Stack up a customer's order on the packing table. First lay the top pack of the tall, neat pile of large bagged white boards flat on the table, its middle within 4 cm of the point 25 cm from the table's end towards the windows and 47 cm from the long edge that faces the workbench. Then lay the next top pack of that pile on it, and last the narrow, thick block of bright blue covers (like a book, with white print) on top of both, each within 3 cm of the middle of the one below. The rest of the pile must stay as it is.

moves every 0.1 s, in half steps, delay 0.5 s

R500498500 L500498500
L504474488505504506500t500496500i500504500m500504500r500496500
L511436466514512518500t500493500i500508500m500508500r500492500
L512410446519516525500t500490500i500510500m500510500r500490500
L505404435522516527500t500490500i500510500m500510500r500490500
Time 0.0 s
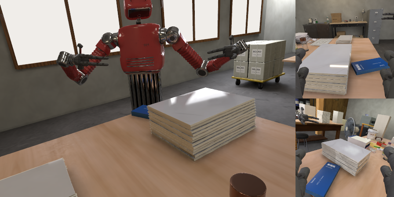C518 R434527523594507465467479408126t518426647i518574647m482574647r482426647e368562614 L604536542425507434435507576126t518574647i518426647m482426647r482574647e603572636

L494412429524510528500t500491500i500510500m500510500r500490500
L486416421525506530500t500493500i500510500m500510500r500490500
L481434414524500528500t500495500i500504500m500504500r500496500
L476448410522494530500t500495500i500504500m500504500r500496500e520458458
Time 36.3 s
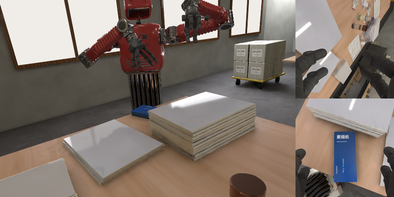C518 R498538520541587471443500418126t518426647i518574647m482574647r482426647e407525564 L557504496491563423505423436060t518538646i518462647m482462647r482538647e625489589

R502556501501500498500e507570498 L502556501e502568491
R502552501e505564496 L502552501500500500500e501562493
R500544500e506556495 L500544500e499554492
R499538502e506552495 L499538502e499550492
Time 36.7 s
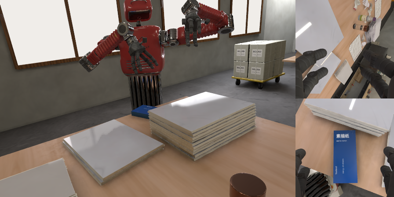C518 R498543520541587471443500418126t518426647i518574647m482574647r482426647e408532564 L557509496491563423505423436060t518538646i518462647m482462647r482538647e625495587

R500536503e505550494 L500538503e499548492
R502540501e505552494 L502540501e501550493
R500540500e506552492 L500538500e499550492
R499542502e506554492 L499542502e499552492
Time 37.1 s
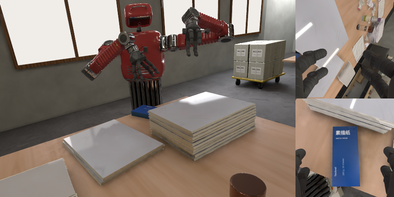C518 R498554520541587472443501418126t518426647i518574647m482574647r482426647e409545564 L557521496491564423505423436060t518538646i518462647m482462647r482538647e625509586

R499540502e506554492 L500540503e499552492
R500538503e506552492 L500540503e499550492
R502540501e506552492 L502540501e499550492
R502538501e506550492 L500538500500500500500e499548492
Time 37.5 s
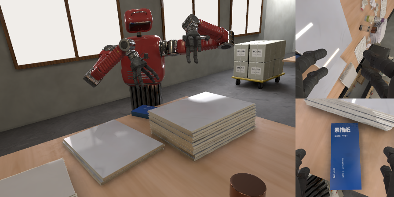C518 R498563520541587472443501418126t518426647i518574647m482574647r482426647e410556562 L557529496491564423505423436060t518538646i518462647m482462647r482538647e625519584

R500538503e506550492 L500538503e499548492
R499536502e507550491 L500536503e501548493
R500536500e507550491 L500536503e501548493
R502538501e507552491 L500536503e501548493
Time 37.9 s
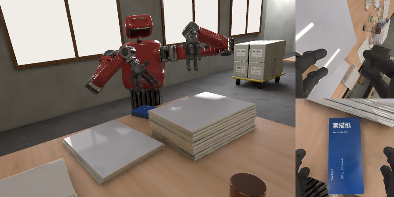C518 R498572520541587472443501418126t518426647i518574647m482574647r482426647e411568561 L557538496491564423505423436060t518538646i518462647m482462647r482538647e625530583

R500536503e510554490 L500536503e499550492
R500532503e511554489 L500532503e500550490
R500528503e514550485 L500528503e497552488
R500516503499500502500e513536490 L500516503e499538489
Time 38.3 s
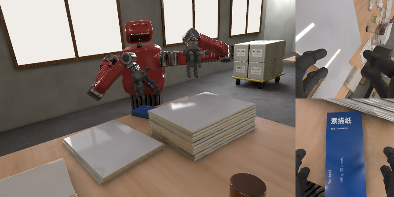C518 R497581520541587472443501418126t518426647i518574647m482574647r482426647e412578559 L557547496491564424505424436060t518538646i518462647m482462647r482538647e625540581

Re511520496 L500504503e499522494
Le500504500
L500498503
hold
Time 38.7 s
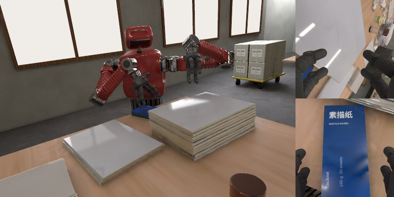C518 R498589520541587472443501418126t518426647i518574647m482574647r482426647e414589557 L557555496491564424505424436060t518538646i518462647m482462647r482538647e625551580

hold
R504522498e480502500
R505546496e463498502
R505556496500502500500e458500505
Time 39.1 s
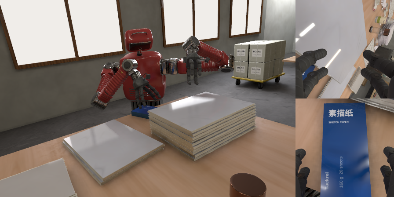C518 R498589521541587471443500418126t518426647i518574647m482574647r482426647e416594556 L557556496491564423505423436060t518538646i518462647m482462647r482538647e625556578

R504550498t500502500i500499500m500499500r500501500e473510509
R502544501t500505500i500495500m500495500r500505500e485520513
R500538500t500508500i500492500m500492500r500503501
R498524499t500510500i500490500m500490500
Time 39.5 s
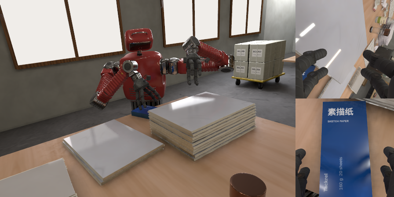C518 R498593520541587471443500418126t518426647i518574647m482574647r482426647e415594556 L557556496491564423505424436060t518538646i518462647m482462647r482538647e625556578

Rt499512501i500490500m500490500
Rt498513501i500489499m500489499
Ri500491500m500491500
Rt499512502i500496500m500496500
